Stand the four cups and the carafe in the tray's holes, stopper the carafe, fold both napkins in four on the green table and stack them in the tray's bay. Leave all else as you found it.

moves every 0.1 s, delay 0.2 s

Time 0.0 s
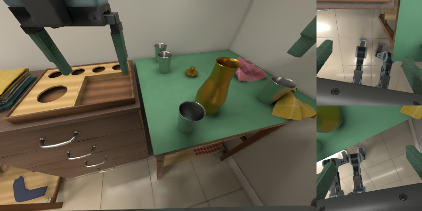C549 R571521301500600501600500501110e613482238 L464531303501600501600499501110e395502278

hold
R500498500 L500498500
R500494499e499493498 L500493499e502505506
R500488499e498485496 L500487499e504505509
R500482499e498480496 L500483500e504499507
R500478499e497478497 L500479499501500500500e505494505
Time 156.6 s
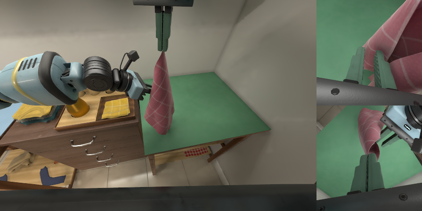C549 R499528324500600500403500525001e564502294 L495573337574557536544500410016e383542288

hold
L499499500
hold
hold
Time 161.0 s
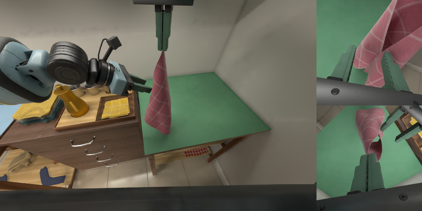C549 R499528324500600500403500525001e563501294 L485564330574557536544500410056e374538279

L505512504
L511508506
L515505508
L516504509
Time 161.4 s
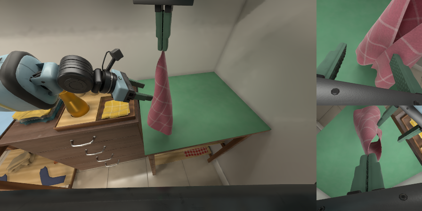C549 R499528324500600500403500525001e564501294 L487570332574557536544500410070e375541281

L516504508
L516504507
L516504507e515498511
L514503507
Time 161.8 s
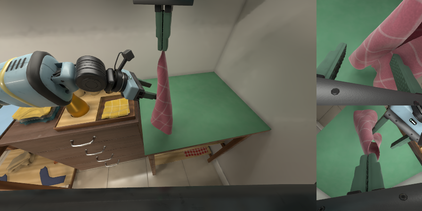C549 R499528324500600500403500525001e564501294 L494572335574557536544500410070e382542287

L508501504
hold
L500500500
L500500500
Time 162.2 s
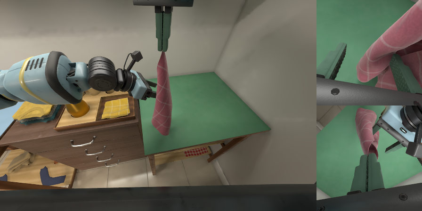C549 R499528324500600500403500525001e564502294 L498573337574557536544500410070e385542289

hold
hold
hold
hold
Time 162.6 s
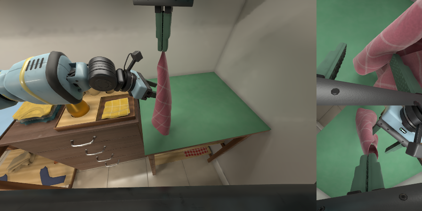C549 R499528324500600500403500525001e564502294 L498573337574557536544500410070e385542289

hold
hold
hold
hold
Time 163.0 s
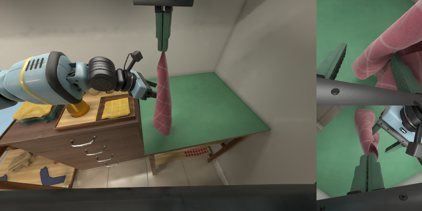C549 R499528324500600500403500525001e564502294 L498573337574557536544500410070e385542289

hold
L503492496
L507486492
L508485491
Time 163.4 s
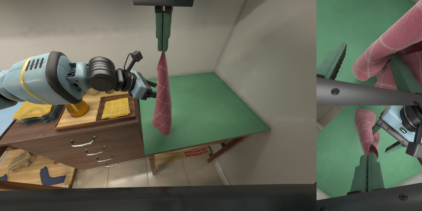C549 R499528324500600500403500525001e564502294 L498572337574557536544500410070e386541289

L507489493
L504493496
hold
hold
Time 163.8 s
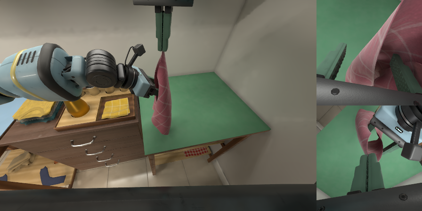C549 R499528324500600500403500525001e564502294 L501567334574557536544500410070e387539290

hold
hold
hold
hold
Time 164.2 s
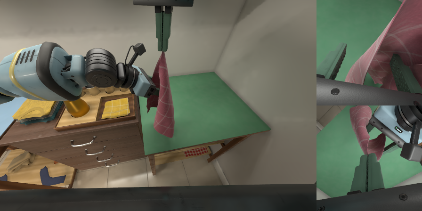C549 R499528324500600500403500525001e564502294 L501567334574557536544500410070e387539290

hold
hold
hold
hold
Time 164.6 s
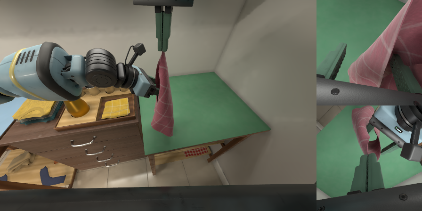C549 R499528324500600500403500525001e564502294 L501567334574557536544500410070e387539290

hold
hold
hold
hold
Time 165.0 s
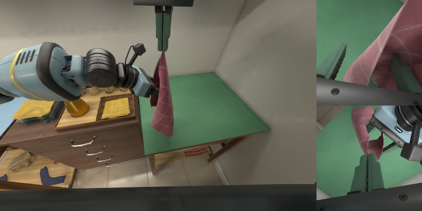C549 R499528324500600500403500525001e564502294 L501567334574557536544500410070e387539290

hold
hold
hold
hold
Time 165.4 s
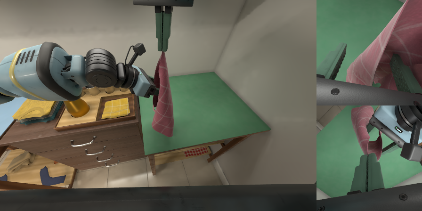C549 R499528324500600500403500525001e564502294 L501567334574557536544500410070e387539290

hold
hold
hold
hold
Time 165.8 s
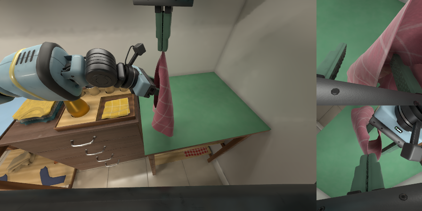C549 R499528324500600500403500525001e564502294 L501567334574557536544500410070e387539290

hold
hold
hold
hold
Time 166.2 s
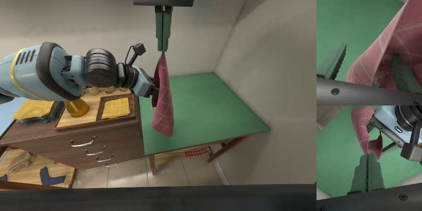C549 R499528324500600500403500525001e564502294 L501567334574557536544500410070e387539290

hold
hold
hold
hold
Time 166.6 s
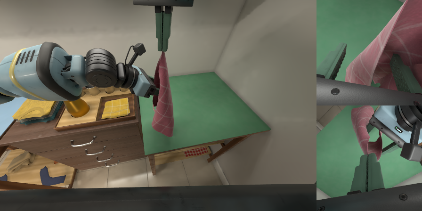C549 R499528324500600500403500525001e564502294 L501567334574557536544500410070e387539290

hold
hold
hold
hold
